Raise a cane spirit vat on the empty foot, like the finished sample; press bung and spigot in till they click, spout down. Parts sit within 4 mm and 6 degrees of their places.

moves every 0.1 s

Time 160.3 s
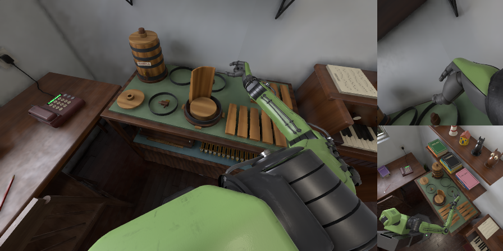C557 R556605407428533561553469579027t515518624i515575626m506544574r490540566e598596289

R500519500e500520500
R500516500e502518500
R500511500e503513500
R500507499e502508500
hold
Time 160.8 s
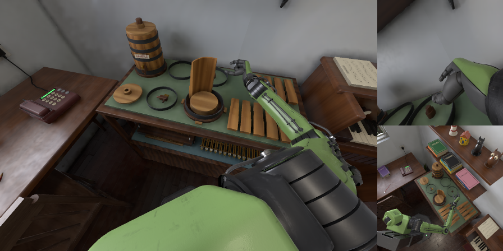C557 R556603407428533561553469579027t515518624i515575626m506543574r490540566e599595289

hold
R499500500
hold
hold
R505501504499503499500
R511501509499506498500
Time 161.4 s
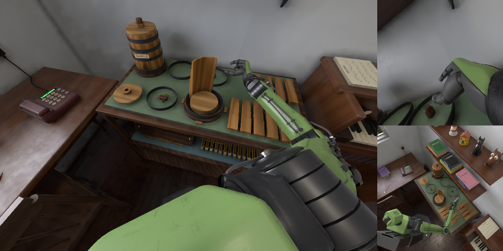C557 R557603408429533562554469578027t515518624i515575626m506543574r490540566e599595289

R518502513498509498500
R524503516497512497500
R530504517496515496500
R534505517495516496500
R536505516494516496500
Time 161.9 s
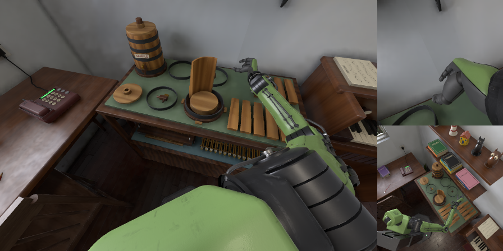C557 R572606417448542574569470566027t515518624i515575626m506544574r490540566e596595293

R537504514493516496500
R538504510493516496500
R538503508492516497500
R539503506492516497500
R538503503492516498500
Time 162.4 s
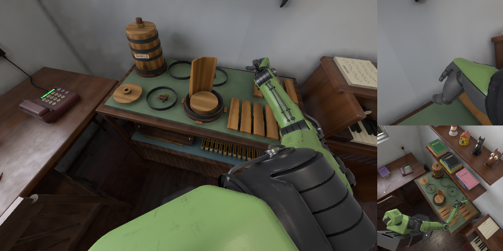C557 R594609422474555580584472546027t515518624i515575626m506543574r490540566e592594299

R538502500491516498500
R538501497491516499500
R537500494491515500500
R537499492491515500500
R535499489491515501500
